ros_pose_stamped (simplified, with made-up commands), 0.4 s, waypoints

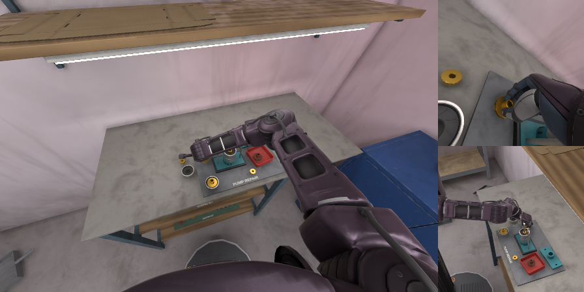R 532 12 932, 0 -1 -100, 99 -16 0, 11, tips 12 26 105, 20 49 105, 5 50 106, -8 34 54, -18 33 49. Base. Head -7 52. Camera 127 -11 1521, 62 -7 -78, -12 -99 0
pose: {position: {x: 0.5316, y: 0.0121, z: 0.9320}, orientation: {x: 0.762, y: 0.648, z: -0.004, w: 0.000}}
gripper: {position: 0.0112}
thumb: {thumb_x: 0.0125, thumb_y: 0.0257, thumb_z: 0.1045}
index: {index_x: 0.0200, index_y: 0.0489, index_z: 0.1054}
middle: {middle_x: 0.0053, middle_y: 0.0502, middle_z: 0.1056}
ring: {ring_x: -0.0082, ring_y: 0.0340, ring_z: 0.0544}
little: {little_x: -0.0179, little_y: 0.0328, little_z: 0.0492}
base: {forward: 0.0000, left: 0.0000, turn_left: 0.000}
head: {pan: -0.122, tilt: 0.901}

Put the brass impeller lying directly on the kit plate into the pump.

pose: {position: {x: 0.5318, y: 0.0126, z: 0.9469}, orientation: {x: 0.762, y: 0.648, z: -0.004, w: 0.001}}
gripper: {position: 0.0000}
thumb: {thumb_x: 0.0136, thumb_y: 0.0352, thumb_z: 0.1016}
index: {index_x: 0.0190, index_y: 0.0449, index_z: 0.1044}
middle: {middle_x: 0.0052, middle_y: 0.0458, middle_z: 0.1039}
ring: {ring_x: -0.0082, ring_y: 0.0340, ring_z: 0.0513}
little: {little_x: -0.0174, little_y: 0.0328, little_z: 0.0460}
